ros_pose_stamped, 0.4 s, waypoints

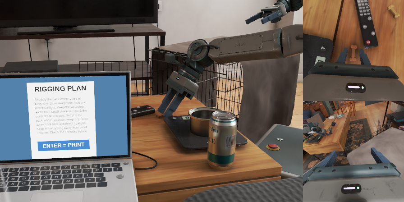R 406 -334 220, 54 75 -38, 77 -62 -13, 110. L 436 392 11, 35 44 -83, 79 -61 1, 38. Camera -125 1355 407, 51 -80 -31, -84 -54 1
right_pose: {position: {x: 0.4062, y: -0.3336, z: 0.2195}, orientation: {x: -0.763, y: -0.326, z: -0.478, w: 0.287}}
right_gripper: {position: 0.1100}
left_pose: {position: {x: 0.4355, y: 0.3917, z: 0.0109}, orientation: {x: -0.858, y: -0.422, z: -0.264, w: 0.127}}
left_gripper: {position: 0.0381}

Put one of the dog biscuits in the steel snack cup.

right_pose: {position: {x: 0.4063, y: -0.3337, z: 0.2194}, orientation: {x: -0.764, y: -0.327, z: -0.477, w: 0.287}}
left_pose: {position: {x: 0.4359, y: 0.3915, z: 0.0105}, orientation: {x: -0.858, y: -0.422, z: -0.264, w: 0.126}}
left_gripper: {position: 0.0071}
